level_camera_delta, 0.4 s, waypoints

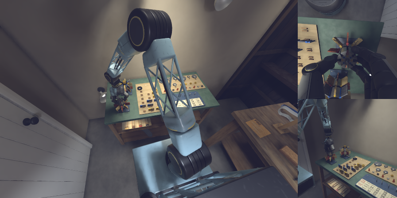R -255 757 584, -1 100 -1, -98 -2 -18, 50, tips 0 -38 176, 30 19 178, 0 35 178, -30 19 178. Camera 904, 0 79 62, 100 0 0

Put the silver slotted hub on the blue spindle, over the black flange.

R500507500500500500501t500499500i500501500m500501500r500501500
